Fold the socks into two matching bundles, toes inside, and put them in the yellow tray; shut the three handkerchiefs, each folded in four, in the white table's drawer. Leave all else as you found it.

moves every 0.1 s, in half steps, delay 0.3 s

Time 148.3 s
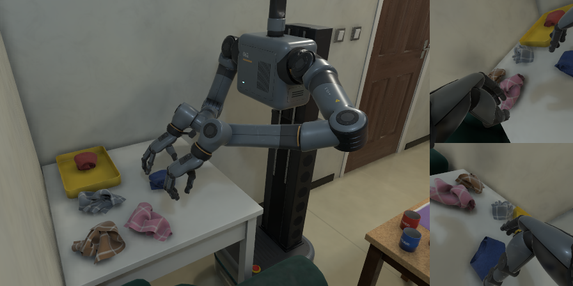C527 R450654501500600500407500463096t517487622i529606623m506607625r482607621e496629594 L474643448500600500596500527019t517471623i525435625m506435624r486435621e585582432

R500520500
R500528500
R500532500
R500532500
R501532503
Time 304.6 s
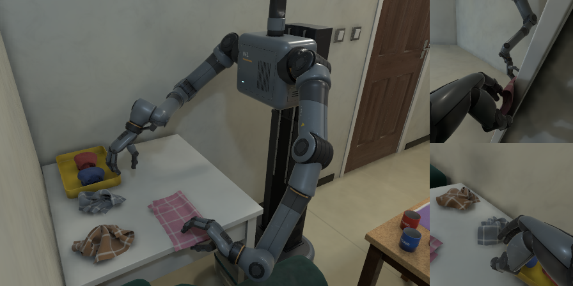C527 R418649491506599492417501445042t517518624i526576625m506576624r485576621e465608595 L484673429412541523527584453042t517483623i526424624m506425625r485424621e569606444

L501498498t500496500i500504500m500505500r500505500
L502498497t500496500i500504500m500505500r500505500
L502498497t500496500i500504500m500505500r500505500
L502496497t500496500i500504500m500505500r500505500
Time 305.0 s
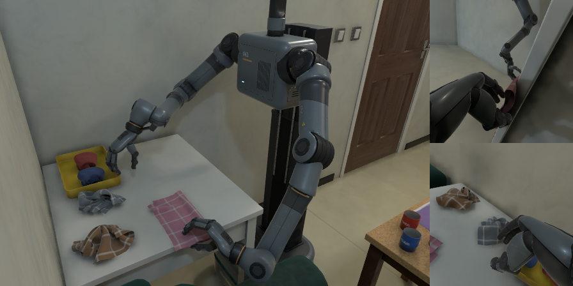C527 R418649491506599492417501445042t517518624i526576625m506576624r485576621e465608595 L484672429412541523527584453032t517478624i526429624m506431625r485431621e569605444

L502496497t500496500i500504500m500505500r500505500
L502498497t500496500i500504500m500505500r500505500
L502498497t500496500i500504500m500505500r500505500
L502496497t500495500i500504500m500505500r500505500
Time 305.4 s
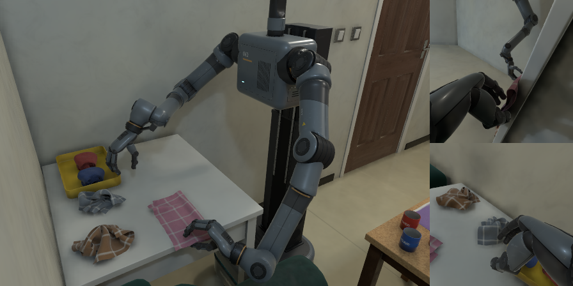C527 R418649491506599492417501445042t517518624i526576625m506576624r485576621e465608595 L485672428412541523527584453022t517474624i525434624m506437625r486437621e570605444

L502496497t500495500i500504500m500505500r500505500
Lt500495500i500504500m500505500r500505500
Lt500495500i500504500m500506500r500505500
Lt500495500i500504500m500506500r500506500
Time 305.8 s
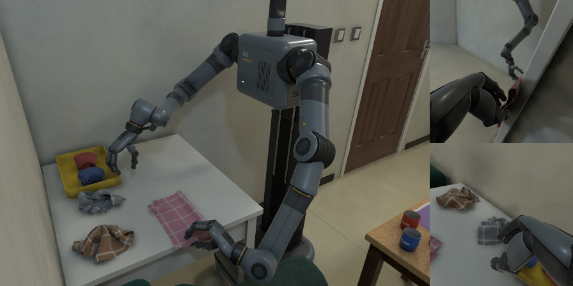C527 R418649491506599492417501445042t517518624i526576625m506576624r485576621e465608595 L485671427412541523527584453013t517470624i525438624m506442625r486442621e570605443

Lt500495500i500505500m500506500r501506500
Lt500495500i500505500m500505500r500505500
Lt500495500i500505500
Lt500493500i499506500
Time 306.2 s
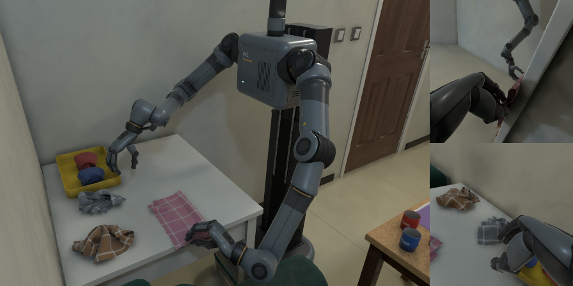C527 R418649491506599492417501445042t517518624i526576625m506576624r485576621e465608595 L485671427412541523527584453000t517463624i524443625m506450625r487449621e570605443

Lt500495499i499506499
Lt500494498m500503498
Lt502479493i499512496m500507496
Lt504465485i498518492m500511494
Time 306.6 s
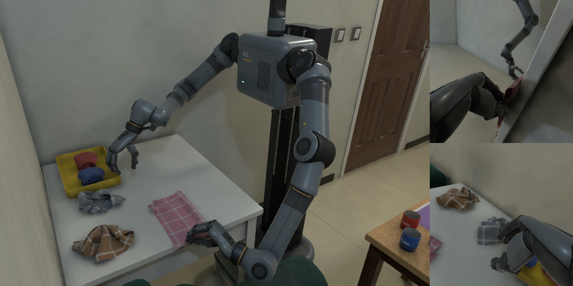C527 R418649491506599492417501445042t517518624i526576625m506576624r485576621e465608595 L485671427412541523527584453000t517463625i524446626m506450626r487452621e570605443

Lt506456477i498525488m500514492
hold
hold
hold
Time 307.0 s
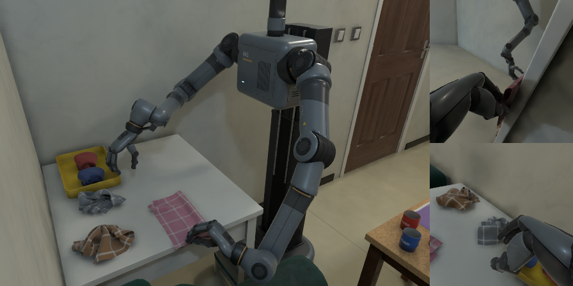C527 R418649491506599492417501445042t517518624i526576625m506576624r485576621e465608595 L485671427412541523527584453000t516461625i524447626m506450626r487452621e570605443

L500488500495500497500t508460478
L498474503490500494500
L495458509483500489500
R500498500499500502500 L493448515478500486500
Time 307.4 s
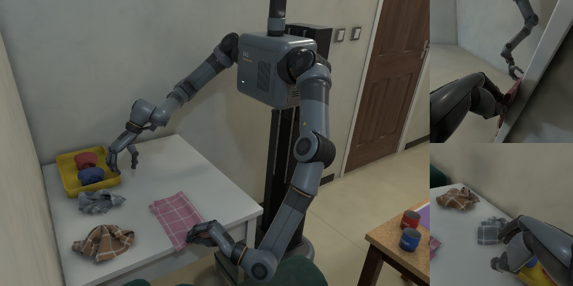C527 R418649491506599492417501445042t517518624i526576625m506576624r485576621e465608595 L485670427412543522528583452000t515460624i524448625m506450626r487452621e571603442

L492444521473500486500
L487444525472500485500m500515491
L485448528473500483500
L483454532473500483500
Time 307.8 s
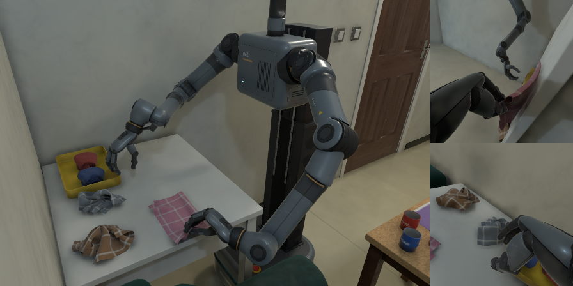C527 R418649491506599492417500445042t517518624i526576625m506576624r485576621e465608595 L484661430417554514536571440000t515460624i524448625m506449627r487452621e582586433

L480458537473500483500
L479462541473500483500e511448493
L478472540472500485500e503462495
L478482540470502484500e499480497
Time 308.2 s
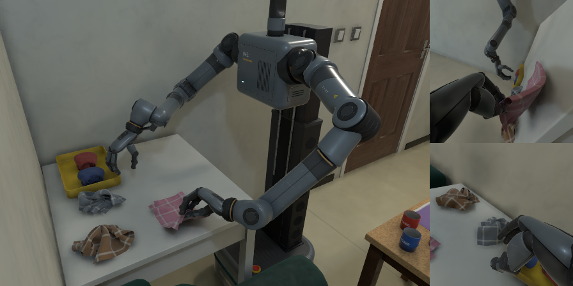C527 R418649491506599492417500445042t517518624i526576625m506576624r485576621e465608595 L480651436425566501544552427000t514459624i524448625m506449627r487452621e589573430

L476492542471500482500e498492499
L475496544473500483500
L477500545473500483500
L475502544471500482500
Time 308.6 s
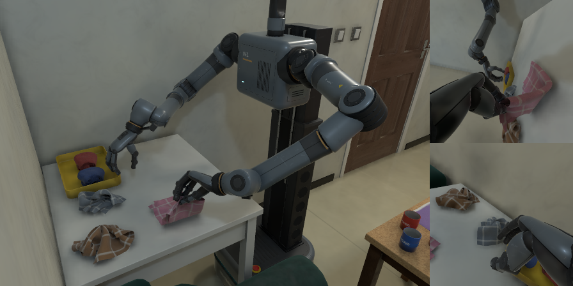C527 R418649491506599492417500445042t517518624i526576625m506576624r485576621e465608595 L475647445433573486549528417000t514459624i524448625m506448627r487452621e590567429

L475504544471498482500
L476504542471498482500
L478506540471500482500
L479508538473500483500
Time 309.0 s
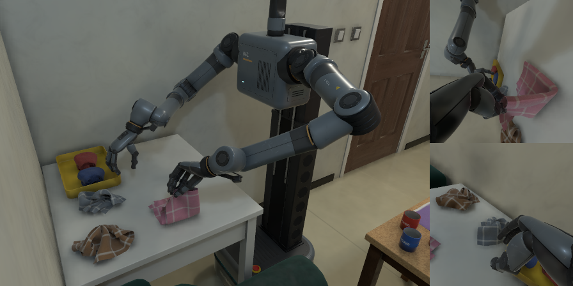C527 R418649491506599492417500445042t517518624i526576625m506576624r485576621e465608595 L470648454443576469551503414000t514458624i524448625m506448627r487452621e585571429

L480518537472500485500
L481528535470500484500
L480534532471498482500
L481538531473498483500i498523488
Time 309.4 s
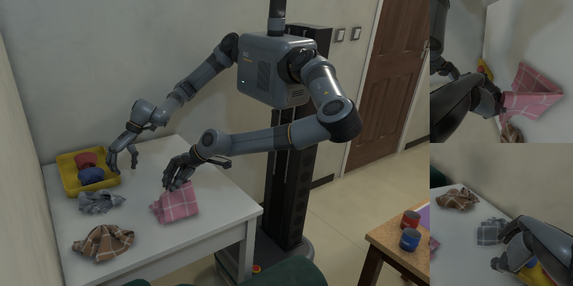C527 R418649491505599492417500445042t517518624i526576625m506576624r485576621e465608595 L466649461452575455550482415000t514458624i524448625m506447627r487452621e577575429

L486534527478500486500
L490524520485500491500
L496512510491500495500
hold
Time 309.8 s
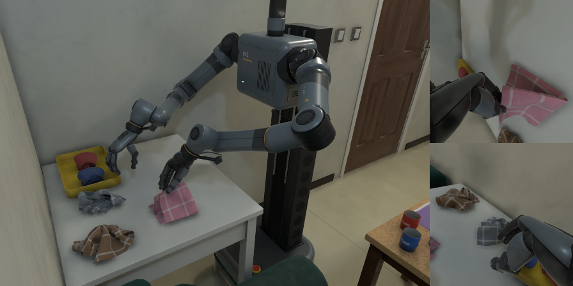C527 R418649491506599492417500445042t517518624i526576625m506576624r485576621e465608595 L462657467461569439546458422000t513458623i524449625m506447627r487452621e563582432

hold
hold
hold
hold
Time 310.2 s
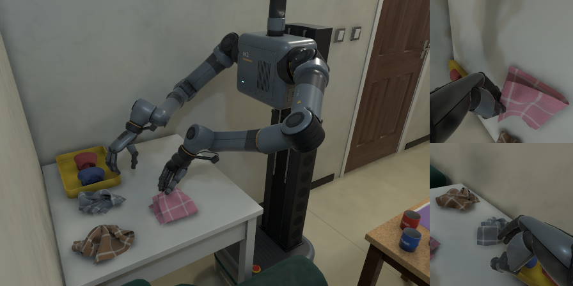C527 R418649491506599492417500445042t517518624i526576625m506576624r485576621e465608595 L461659469463567436544452424000t513457623i524449625m506447627r487452621e557585435

L497508508493500496500
L493516515488500493500
L492518516485500493500
L492518516484500492500
L492518516485500491500
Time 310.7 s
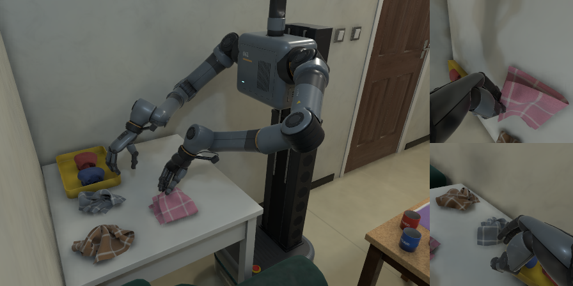C527 R418649491505599492417500445042t517518624i526576625m506576624r485576621e465608595 L461661470464566434543449426000t513457623i524449625m506447627r487452621e554586436

L493516515486500492500
L496510510491500495500
L500502504
hold
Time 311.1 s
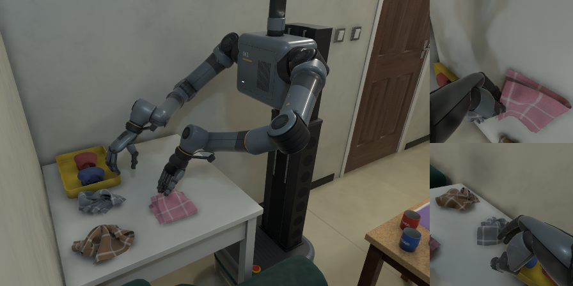C527 R418649491506599492417500445042t517518624i526576625m506576624r485576621e465608595 L460664473468561427540439431000t513457623i524449625m506446627r487452621e548589440

hold
hold
hold
Lt508468483i499518490m500515491r500498500
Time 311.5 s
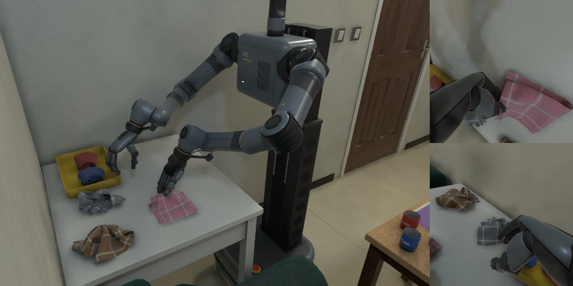C527 R418649491506599491417500445042t517518624i526576625m506576624r485576621e465608595 L459665474469559425539436434000t513457623i524449625m506446627r487452621e545590442

Lt506488494i500503497m500502495r499492500
Lt504510500i501488500m500489499r498482500
Lt504518501i502483501m500487499r499485500
Lt504521501i502484500m500487498r499491499
Lt501514501i501491500m500493499r499494500
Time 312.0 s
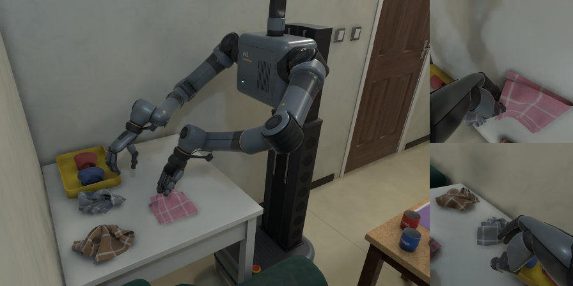C527 R418649491506599491417500445042t517518624i526576625m506576624r485576621e465608595 L459665474469559425539436434000t513457623i524448625m506445627r487450621e545590442

Lt500504500i500498499m500498499
Li500501500m500501500
hold
hold
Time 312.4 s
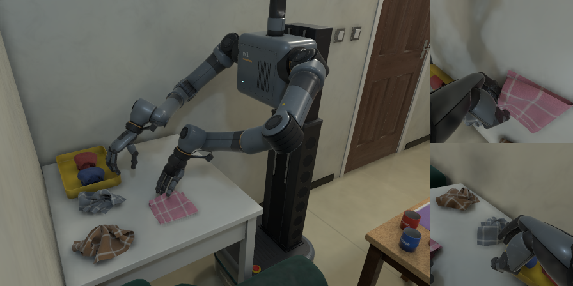C527 R418649491506599491417500445042t517518624i526576625m506576624r485576621e465608595 L459665474469559425539436434027t517475623i526431625m506431625r486435621e545590442

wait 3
L497494505
L494486513
L490476520
L488470523500498500500
L490466520509496501500
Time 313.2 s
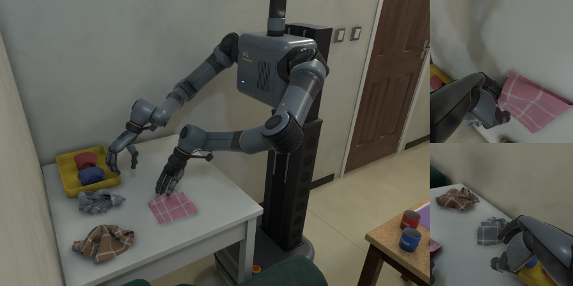C527 R418649491506599492417500445042t517518624i526576625m506576624r485576621e465608595 L459664475469559425539436434026t517475623i525432625m506432625r486432621e545590442

L495464511518496502500
L501466503525494501500
L504468500529492502500
L506470501532492501500
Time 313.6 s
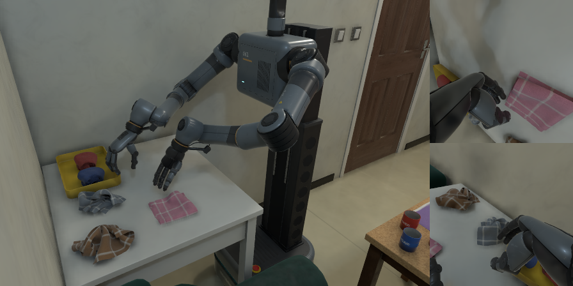C527 R418649492506599491417500445042t517518624i526576625m506576624r485576621e465608595 L457658479470562427540439432026t517475623i525432625m506432625r486432621e543587441

L505472503531492503500
L503478502525494501500
L504484500519496500500
hold
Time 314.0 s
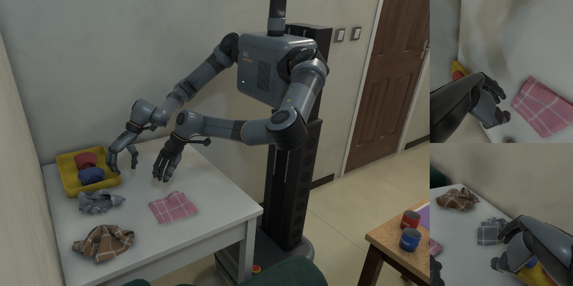C527 R418649491506599491417500445042t517518624i526576625m506576624r485576621e465608595 L457652480473575439544454423026t517475623i525432625m506432625r486432621e548585438

hold
L500500500
hold
L501500498502498501500t500503500i500497500m500497500r500497500
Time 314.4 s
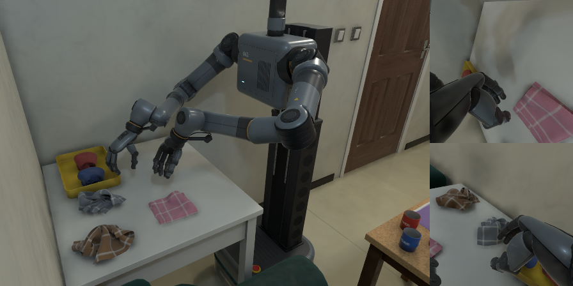C527 R418649491506599491417500445042t517518624i526576625m506576624r485576621e465608595 L458648480474582450547465419026t517475623i525432625m506432625r486432621e552584436

L505500491508498498500t500508500i501492500m500491500r499491500
L511502483513498494500t500514500i501487500m500486500r499488500
L514508473521496492500t500513500i501487500m500487500r499488500
L517514468529494492500r499492500
L517518466531494491500
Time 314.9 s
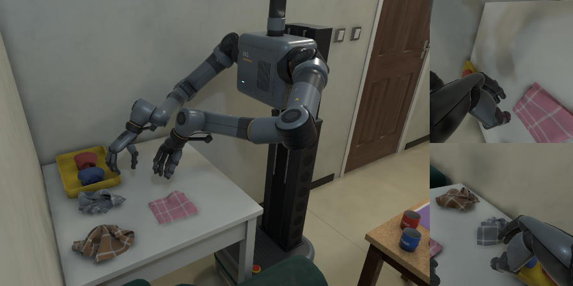C527 R418649491506599491417500445042t517518624i526576625m506576624r485576621e465608595 L459649479476585452548468418035t517479624i526427625m506427625r485427621e554583435

L516522467531496488500i500499500
L512530470531496488500
L509536475530496490500e506500499
L508544479524496491500
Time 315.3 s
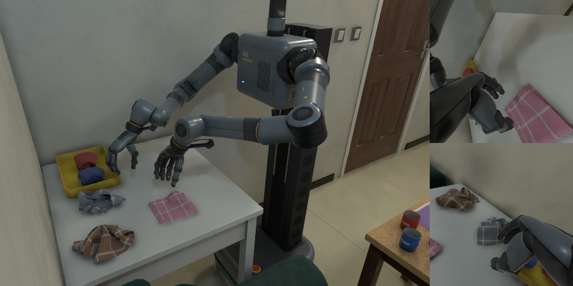C527 R418649491506599491417500445042t517518624i526576625m506576624r485576621e465608595 L463652473483594470549482415057t517490624i527417625m506416625r484417621e560580432

L506546483520498494500
L507540488515500495500
L504528493509500496500
L501516498
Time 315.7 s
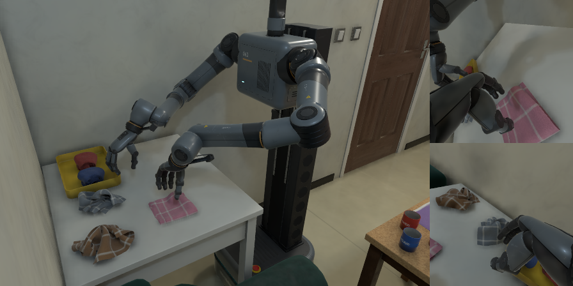C527 R418649491506599491417500445042t517518624i526576625m506576624r485576621e465608595 L465661468491599489551496414057t517490624i527416625m506416625r484417621e560583433

L500504500
L500500500500500500500
hold
hold
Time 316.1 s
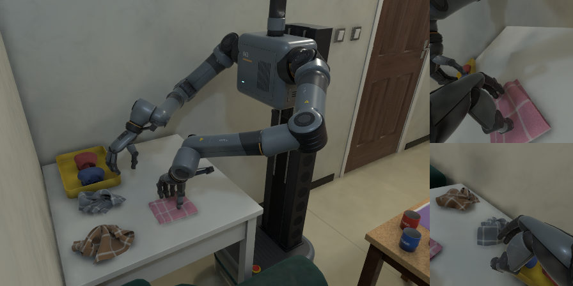C527 R418649491506599492417500445042t517518624i526576625m506576624r485576621e465608595 L466667467493600496551500414057t517490624i527416625m506416625r484417621e560585434

L500500500
L500508500
L500516500
L500514500
hold
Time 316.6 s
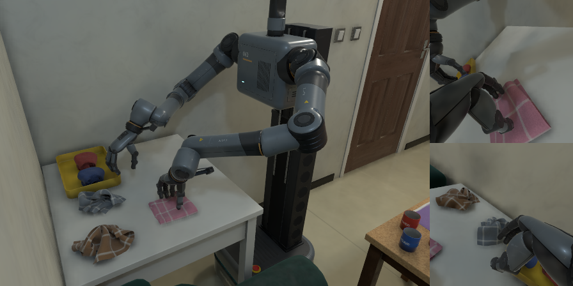C527 R418649491506599492417500445042t517518624i526576625m506576624r485576621e465608595 L466667467493600496551500414057t517490624i527416625m506416625r484417621e560585434

L502504501
L502504501
L500504500
hold
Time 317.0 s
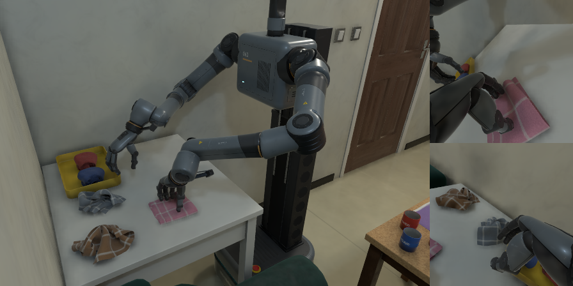C527 R418649491506599492417500445042t517518624i526576625m506576624r485576621e465608595 L466669467493600496551500414057t517490624i527416625m506416625r484417621e559587435

L500502500
hold
hold
hold
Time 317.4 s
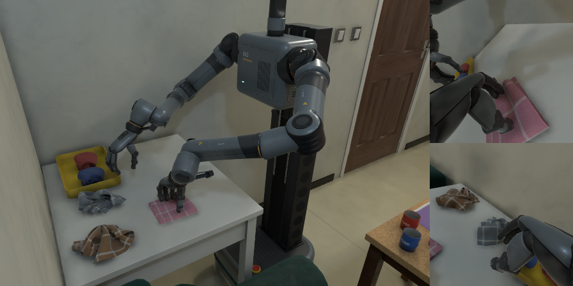C527 R418649491506599492417500445042t517518624i526576625m506576624r485576621e465608595 L466670467493600496551500414057t517490624i527416625m506416625r484417621e559587435

hold
hold
L500502500
L500504500
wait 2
L501504503
L500504512
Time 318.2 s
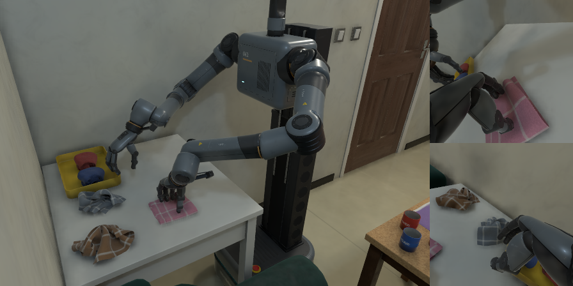C527 R418649491506599491417500445042t517518624i526576625m506576624r485576621e465608595 L466670467493600496551500414057t517490624i527417625m506416625r484417621e559587435

L501502522
L500502531
L499502539
L499502544i500498500
L499502544
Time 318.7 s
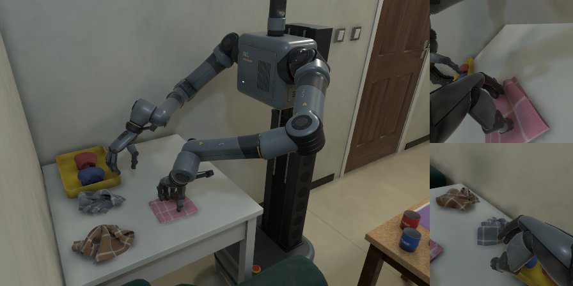C527 R418649491506599492417500445042t517518624i526576625m506576624r485576621e465608595 L466670470493600496551500414057t517490624i527418625m506416625r484417621e559588435

L500502542
L499502532i500498500
hold
hold
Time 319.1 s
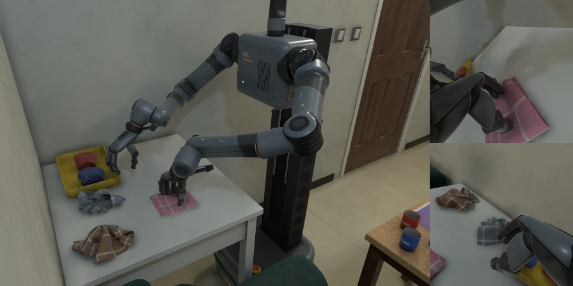C527 R418649491506599492417500445042t517518624i526576625m506576624r485576621e465608595 L466670478493600496551500414057t517490624i527417625m506416625r484417621e558589436

hold
L501502510
L500502523i500498500
L498502541
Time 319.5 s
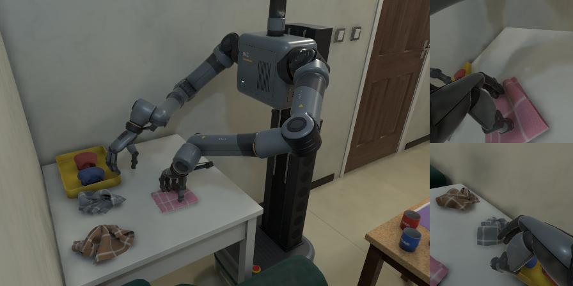C527 R418649491506599492417500445042t517518624i526576625m506576624r485576621e465608595 L465670482493600496551500414057t517490624i527417625m506416625r484417621e557589437

L498502560
L498502572
L499504574
L499502574
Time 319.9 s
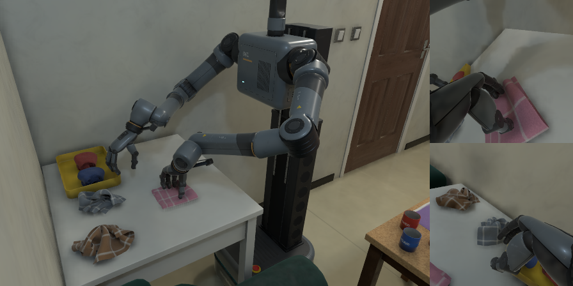C527 R418649491506599492417500445042t517518624i526576625m506576624r485576621e465608595 L465670490493600496551500414058t517490624i527416625m506416625r484417621e555591438

L500502573
L498502572
L497502573
L497502573i500499501
